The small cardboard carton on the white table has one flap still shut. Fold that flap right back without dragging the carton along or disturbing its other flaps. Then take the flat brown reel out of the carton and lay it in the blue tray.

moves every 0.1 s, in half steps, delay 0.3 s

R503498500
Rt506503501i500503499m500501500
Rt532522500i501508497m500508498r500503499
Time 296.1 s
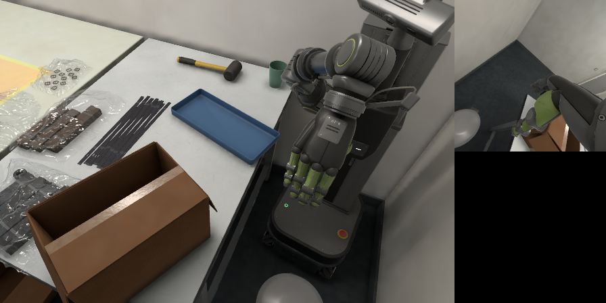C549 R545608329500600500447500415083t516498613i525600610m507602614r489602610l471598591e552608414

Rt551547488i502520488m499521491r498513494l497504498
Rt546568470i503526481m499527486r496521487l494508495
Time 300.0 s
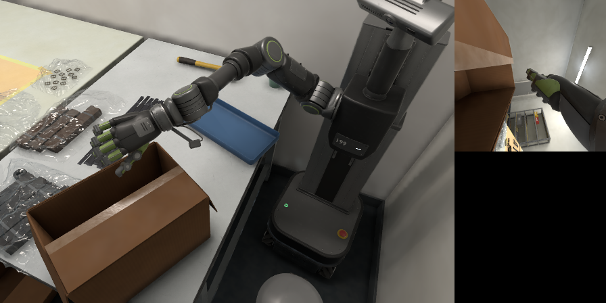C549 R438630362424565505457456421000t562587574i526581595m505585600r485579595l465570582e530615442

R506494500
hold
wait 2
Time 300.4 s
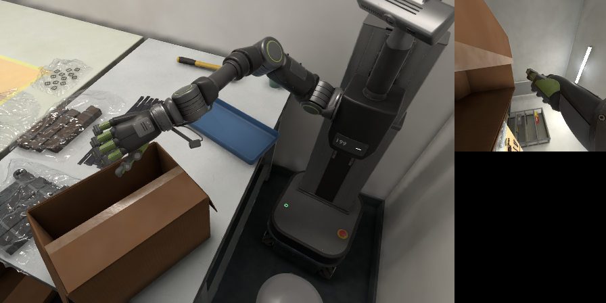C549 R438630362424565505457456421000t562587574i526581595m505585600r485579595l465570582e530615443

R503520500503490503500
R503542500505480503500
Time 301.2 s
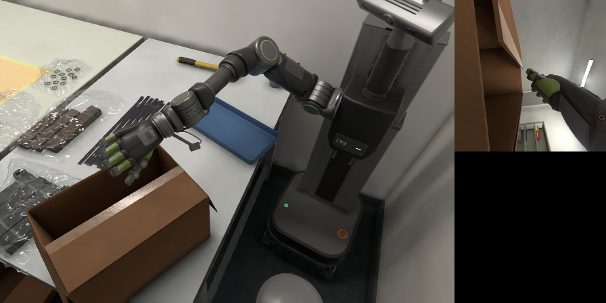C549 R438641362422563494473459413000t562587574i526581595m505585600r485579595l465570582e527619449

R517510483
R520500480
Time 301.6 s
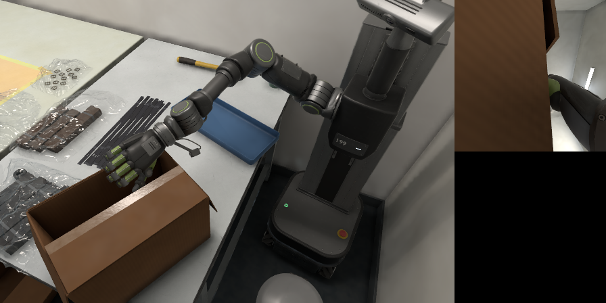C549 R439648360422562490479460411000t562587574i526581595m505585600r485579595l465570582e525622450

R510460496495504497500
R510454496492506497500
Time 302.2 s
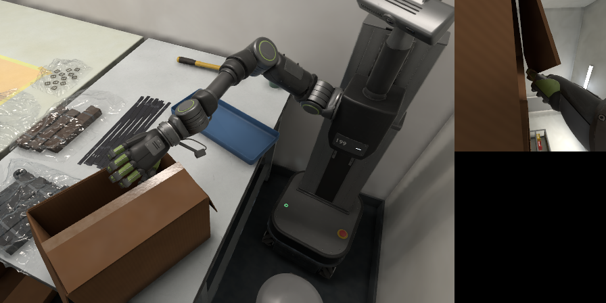C549 R443642357423563490476457413000t562587574i526581595m505585600r485579595l465570582e527619448

R530452473493504498500
R534454467493506498500t499501499
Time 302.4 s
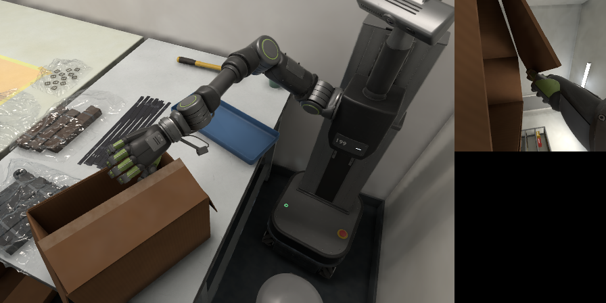C549 R444638356423563491474456414000t562587574i526581595m505585600r485579595l465570582e529617447

R543460459493506498500
R551466449493506498500
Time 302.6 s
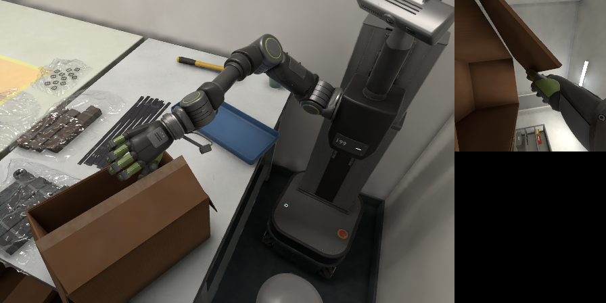C549 R447632354424564491472454416000t562586574i526581595m505585600r485579595l465570582e530615446

R559476440496506498500
R565488434496508498500t499501500
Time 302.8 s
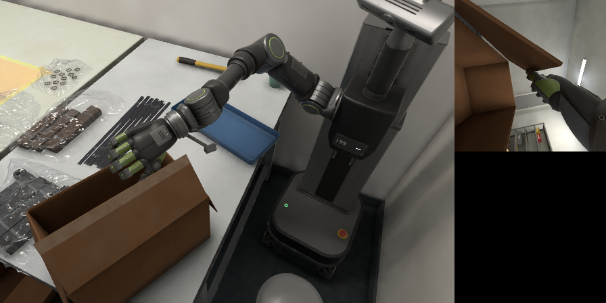C549 R450628351424564491470452418000t563586574i526581595m505585600r485579595l465570582e532613443

R568506429497506500500
R566522430499506501500
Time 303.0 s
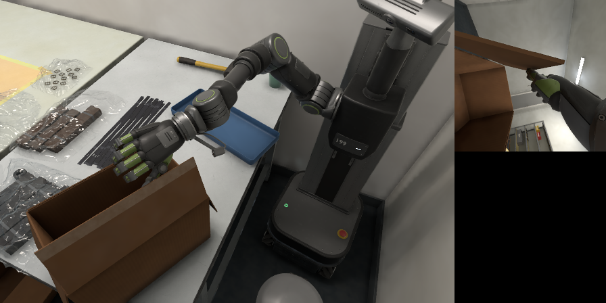C549 R455625346424564491468450419000t562587573i526581595m505585600r485579595l465570582e534612440

R562544434500506500500e519506446
R557556441503506500500
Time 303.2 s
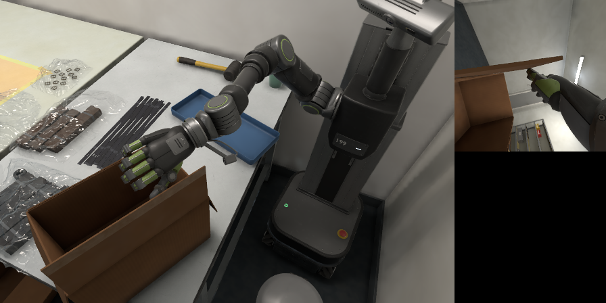C549 R461623339424565492465450421000t561587573i526581595m505585600r485579595l465570582e537610434

R556562442506506500500
R554562444507504502500t500499501
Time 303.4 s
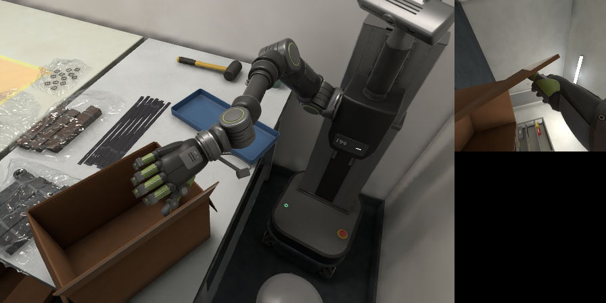C549 R468625332424565493463449422000t561588573i526581595m505585600r485579595l465570582e540609428

R553568448507502502500
R547576453507502502500
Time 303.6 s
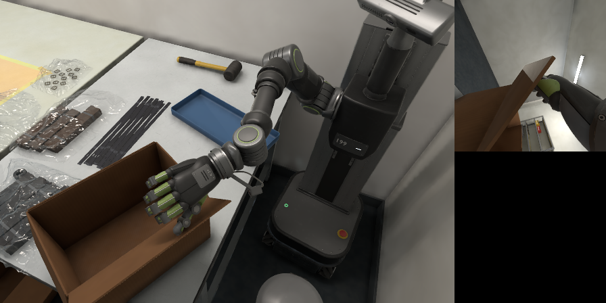C549 R472629327424565495462449423000t561588573i526581595m505585600r485579595l465570582e541610423

R538582461508502500500t501499500
R530588468510502502500
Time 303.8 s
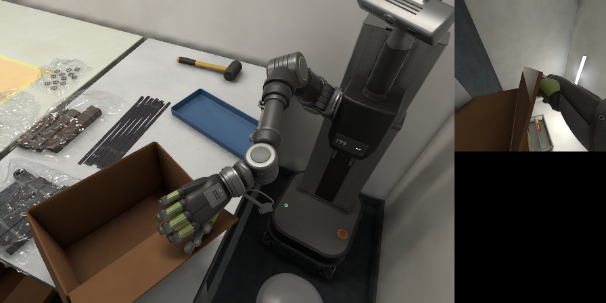C549 R479638320424565499460451422000t560588573i526581595m505585600r485579595l465570582e544612417

R522592480511502503500
R512592492511502503500t501500500
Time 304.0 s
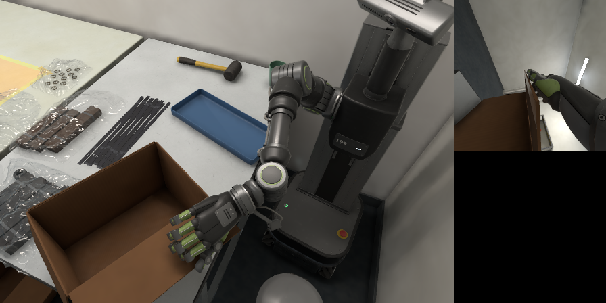C549 R483645315423564501460453421000t560587574i526581595m505585600r485579595l465570582e546615411

R498584507513500502500
R486572518513500502500
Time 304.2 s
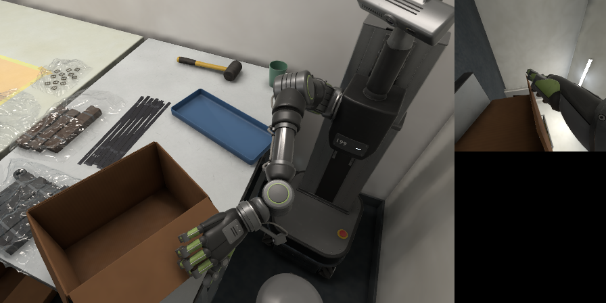C549 R486652312423564503459455421000t560587574i526581595m505585600r485579595l465570582e547619407

R482554524511500501500
R480542526510500502500
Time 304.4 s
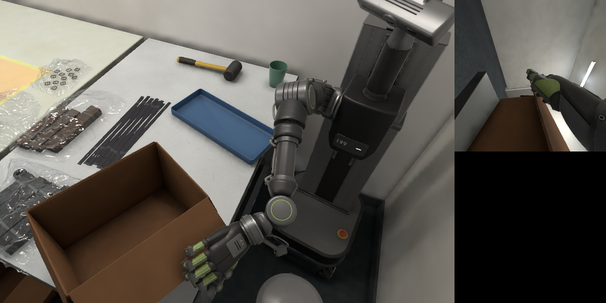C549 R488662311423563506459458419000t561587574i526581595m505585600r485579595l465570582e548622403

R482530524510500502500
R483524523508500503500
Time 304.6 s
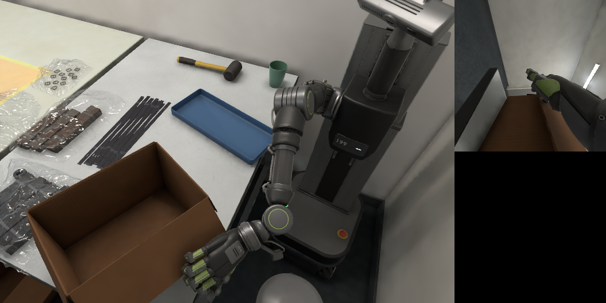C549 R486672312422562510459462417000t562587574i526581595m505585600r485579595l465570582e547625402

R486516520507500502500
R489510515506500500500
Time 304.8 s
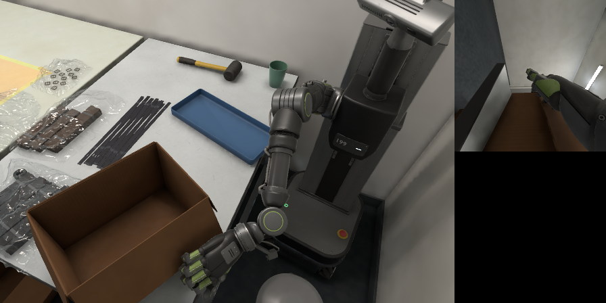C549 R484677315422561512460465416000t562587574i526581595m505585600r485579595l465570582e546626402

R500494503
R512480489
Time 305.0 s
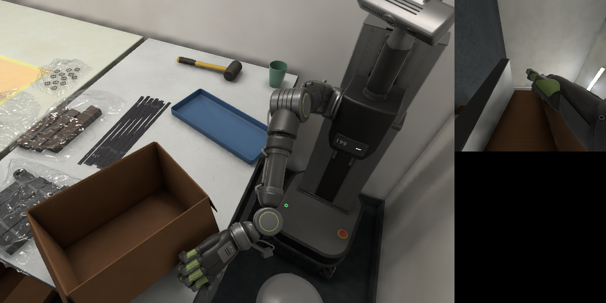C549 R482679317421560514460467414000t562587574i526581595m505585600r485579595l465570582e545626403

R518470481
R518470481
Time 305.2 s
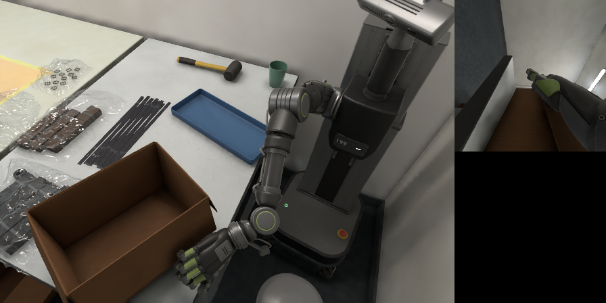C549 R481681318421559515460468414000t562587574i526581595m505585600r485579595l465570582e544626403

R513482488
hold
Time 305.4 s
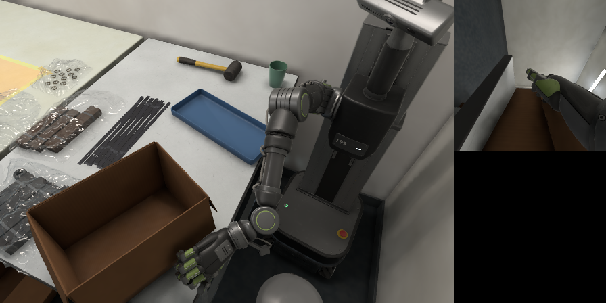C549 R481679318421559515460469414000t562587574i526581595m505585600r485579595l465570582e545626403

R501498501
hold
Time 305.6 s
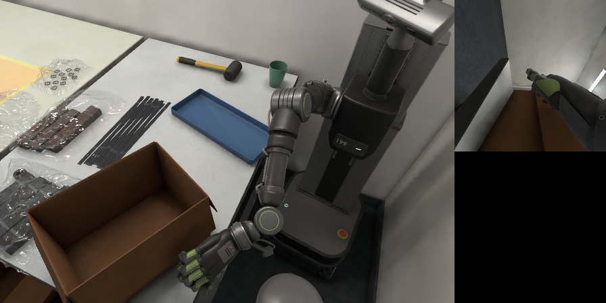C549 R483677316421559515460469414000t562587574i526581595m505585600r485579595l465570582e546626402

hold
hold
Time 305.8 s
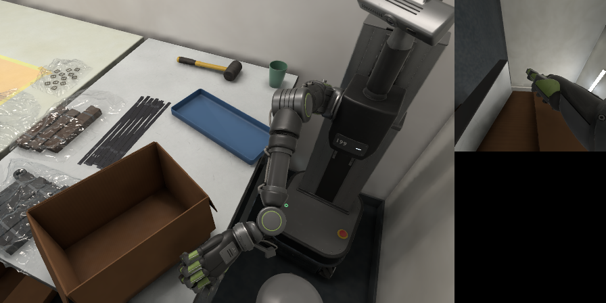C549 R484676315421559515460469414000t562587574i526581595m505585600r485579595l465570582e546626402

hold
R503492500
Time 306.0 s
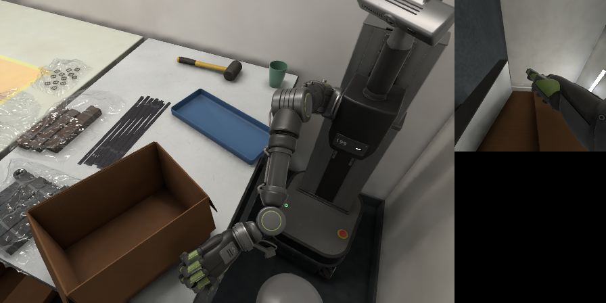C549 R484676315421559515460469414000t562587574i526581595m505585600r485579595l465570582e546626402

R503480500e499484501
R503466500e499468501
R501454501e499456501
R503446500e501452501
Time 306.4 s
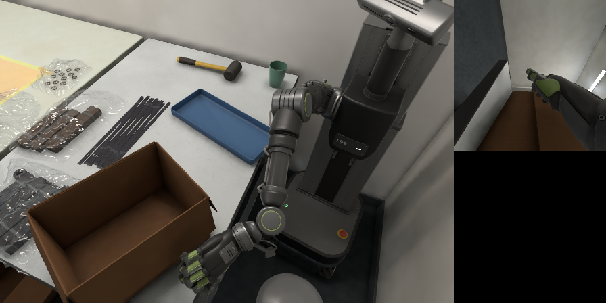C549 R484676315421559515460469414000t562587574i526581595m505585600r485579595l465570582e546625402

R503444500e500452503
R503448500e501454501
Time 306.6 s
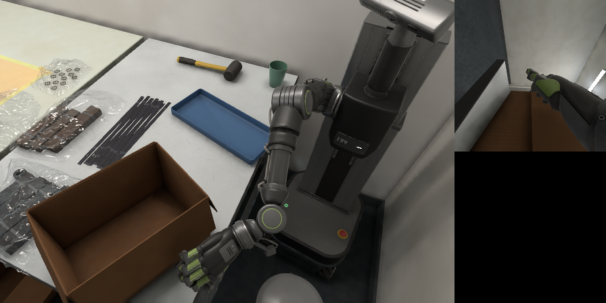C549 R484672315421559515460469414000t562587574i526581595m505585600r485579595l465570582e546622402

R501454501e500456500
R503456500e500456500
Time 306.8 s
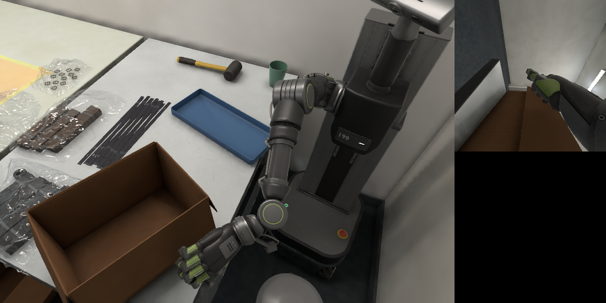C549 R484667315421559515460469414000t562587574i526581595m505585600r485579595l465570582e546617402

R503450500e500454500
R503454500e500456500
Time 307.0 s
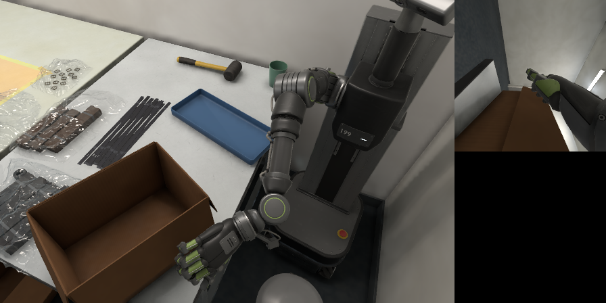C549 R484663315421559515460469414000t562587574i526581595m505585600r485579595l465570582e546613403

R503450500e500454500
R503454500e500454500
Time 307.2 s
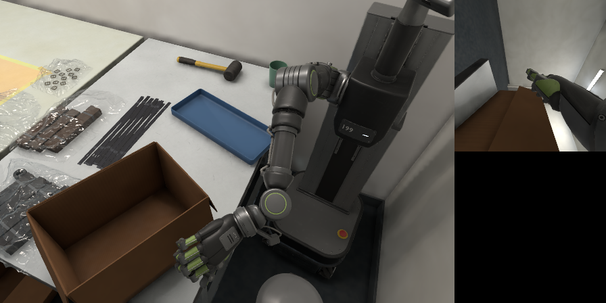C549 R484657315421559515460469414000t562587574i526581595m505585600r485579595l465570582e546608402

R501452501e500454500
R501454501e500454500
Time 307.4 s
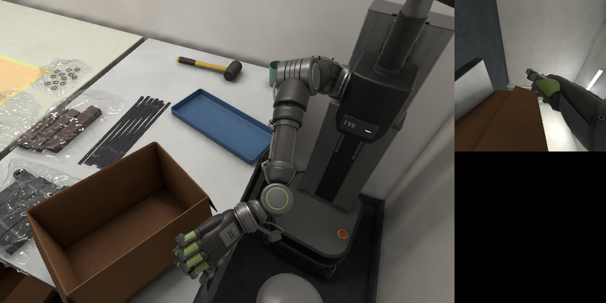C549 R484652315421559515460469414000t562587574i526581595m505585600r485579595l465570582e546603402

R503452500e500454500
R503452500e500452500
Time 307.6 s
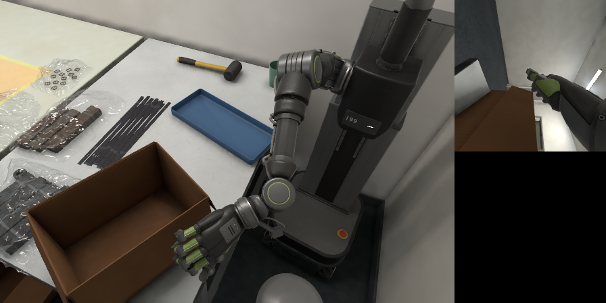C549 R484648315421559515460469414000t562587574i526581595m505585600r485579595l465570582e546599402

R503456500e500456500
R504468502e500462497
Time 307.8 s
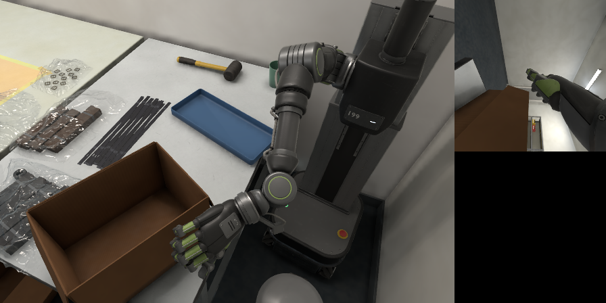C549 R484643315421559515460469414000t562587574i526581595m505585600r485579595l465570582e546594402

R503480500
hold
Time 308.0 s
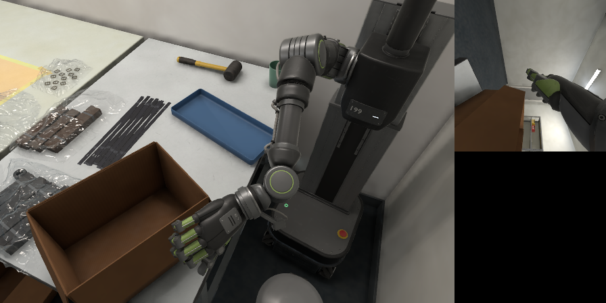C549 R484638315421559515460469414000t562587574i526581595m505585600r485579595l465570582e546589402

R501498501
hold
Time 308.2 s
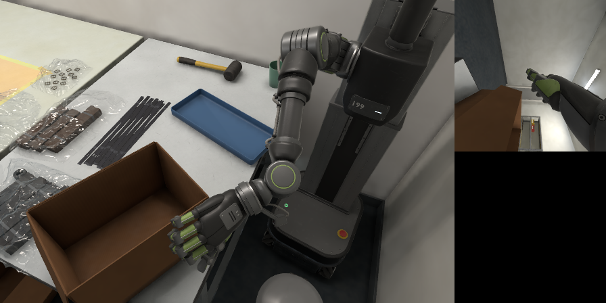C549 R484635315421559515460469414000t562587574i526581595m505585600r485579595l465570582e546585402

hold
hold
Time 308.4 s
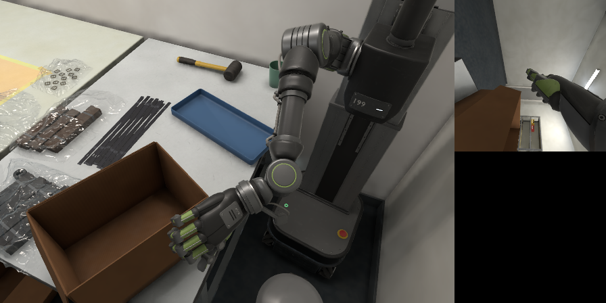C549 R484634315421559515460469414000t562587574i526581595m505585600r485579595l465570582e546584402

hold
Rt507491505i500504503m500501501
Rt512465521i500515507m501506503r500504503l500502502
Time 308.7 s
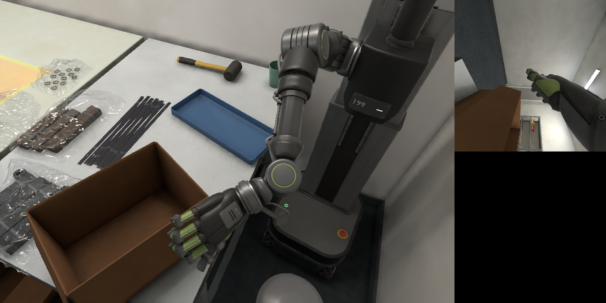C549 R484634315421559515460469414000t562587574i526581595m505585600r485579595l465570582e546584402

Rt497435534i500527507m501520506r501518508l501513507
Rt462414531i499529502m501528504r502530507l502528505
Rt448426516m501521501r503529502l502535497
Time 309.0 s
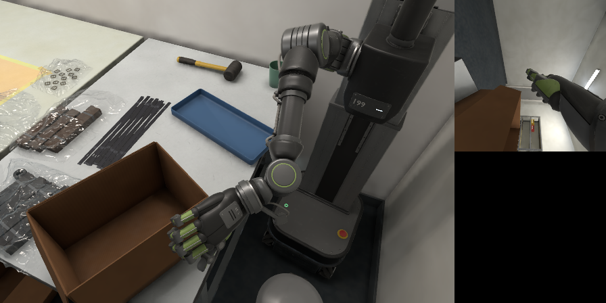C549 R484634315421559515460469414000t563586575i526582595m505586600r485579595l465570582e546584402

Rt458454501r503521497l502527491
Rt479477494i500502499m500506499
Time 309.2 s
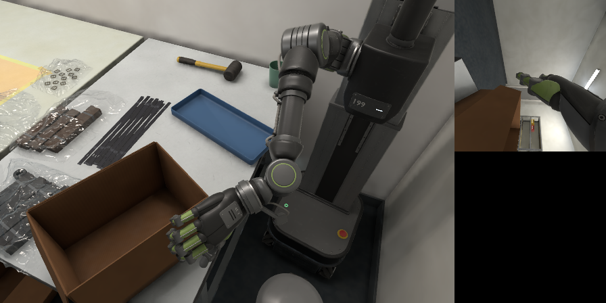C549 R484634315421559515460469414020t572558592i526596602m506593604r485585599l465573585e546584402

Rt489490496m500504500l501504496
hold
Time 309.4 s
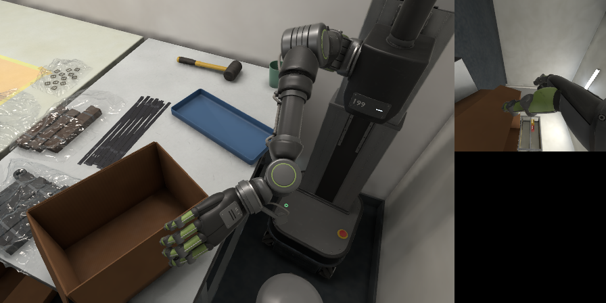C549 R484634315421559515460469414077t552517611i525611602m506608606r486602604l466590590e546584402

R499494499497498500500
R490488495493494501500t498500499
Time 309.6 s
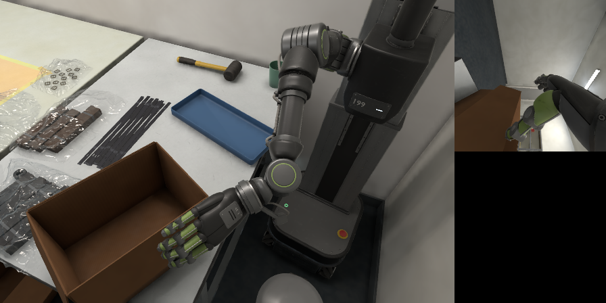C549 R484634315421559515460469414083t523487609i525615601m506614605r489616601l467609582e546584402

R478480493486488499500e494490511
R468472491480482496500e492484515
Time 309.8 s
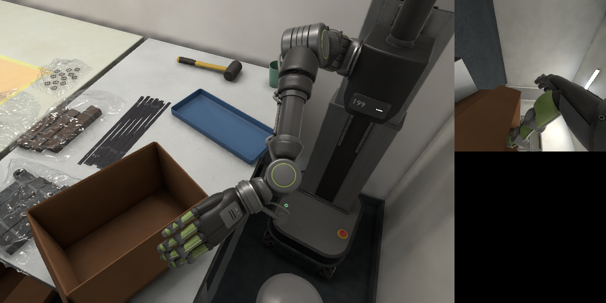C549 R484634315421559515460469414083t519483608i525615600m506617605r489617600l468608583e546584402

R461466495476476492500e489480523
R459468502477474486500e486480529
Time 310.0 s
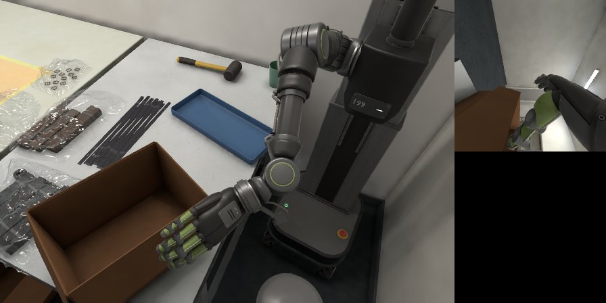C549 R483633315421560513462467414083t517482607i525615600m506617605r489617600l468608582e545584403

R460474515481472479500e484478533
R463484530486472472500e482478537
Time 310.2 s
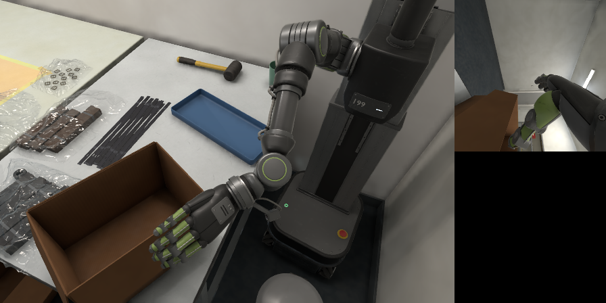C549 R479631313421561504466462414083t516483607i525615600m506617605r489617600l468609582e545582404

R468498548492474464500e482478540
R474510567500480457500
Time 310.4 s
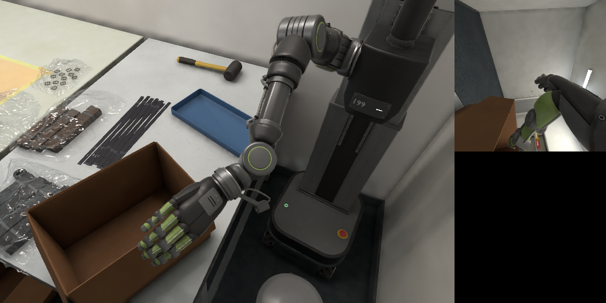C549 R475628313424564492472456414083t516484607i525615600m506617605r489617600l468609582e543580407

R480518580507488454500e486480539
R488522589510494454500
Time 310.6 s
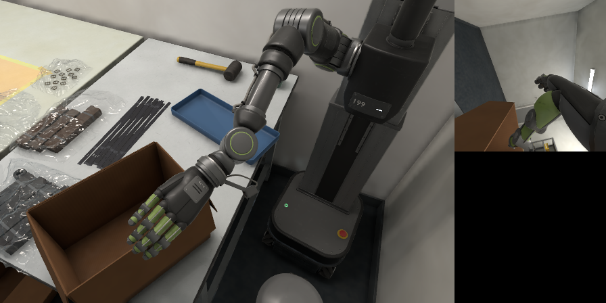C549 R472627314429569483476455414083t516484607i525615600m506617605r489617600l468609582e542578411

R492526590514500455500
R498522579514502461500e494492524
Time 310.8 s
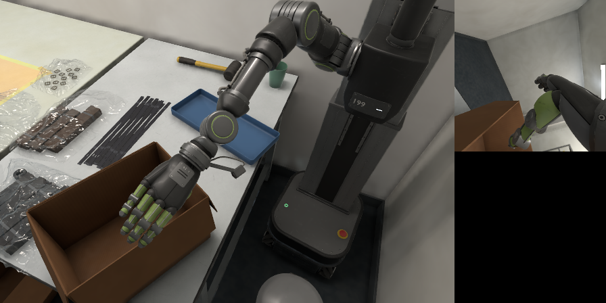C549 R468628321444579476477457412083t516484607i525615600m506617605r489617600l468609582e540576415

R502516565512504471500e495494521
R503510543508504482500e496496514
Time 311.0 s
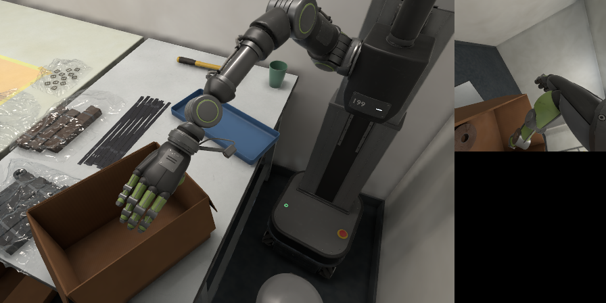C549 R467630328455586477474463411083t516484607i525615600m506617605r489617600l468609582e538574419

R503504521505502490500
hold
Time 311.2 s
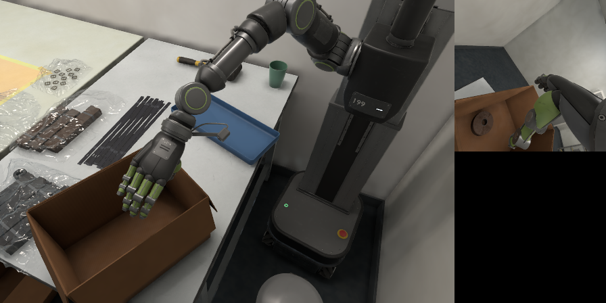C549 R466633337469593481469471409083t516484607i525615600m506617605r489617600l468609582e538573422

hold
hold
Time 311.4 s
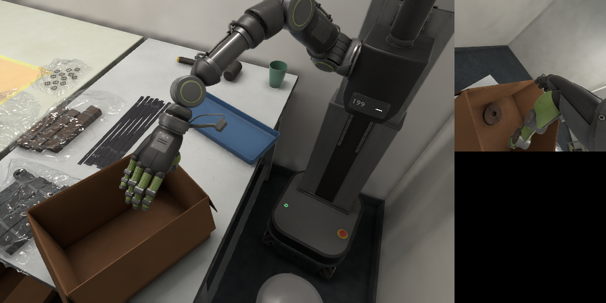C549 R466635343477596485466477409083t516484607i525615600m506617605r489617600l468609582e537572424

hold
R507520502507500493500t500504501i500496503m500496503r500495503l501496503
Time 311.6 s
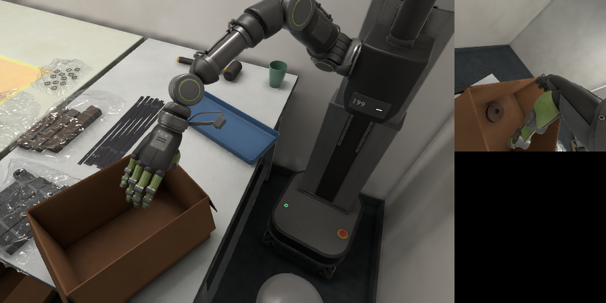C549 R466635345480597486464480409083t516484607i525615600m506617605r489617600l468609582e537572424

R508546503514498485500t500510504i500490507m500490507r500489507l501495504
R510568505518498481500t500507503i500496502m500498501r500493505l501497502
